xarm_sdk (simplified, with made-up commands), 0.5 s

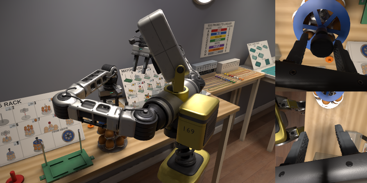R 304 -98 1273, 1 34 -94, 100 -4 0, 51. L 363 60 1092, 1 0 -100, 55 84 0, 47. Base. Camera -304 738 1617, 54 -73 -41, -80 -59 0
right.set_servo_cartesian([304.0, -97.9, 1273.4, 179.8, -19.8, 88.0])
right.set_gripper_position(393)
left.set_servo_cartesian([363.3, 60.4, 1091.6, 179.9, 0.3, 146.6])
left.set_gripper_position(366)
base.move(0.0, 0.0, 0.0)

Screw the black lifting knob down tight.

right.set_servo_cartesian([303.7, -97.7, 1273.4, 179.8, -19.8, 88.0])
left.set_servo_cartesian([363.3, 60.4, 1091.6, 179.8, 0.3, 207.9])
base.move(-0.1, 0.0, 0.0)
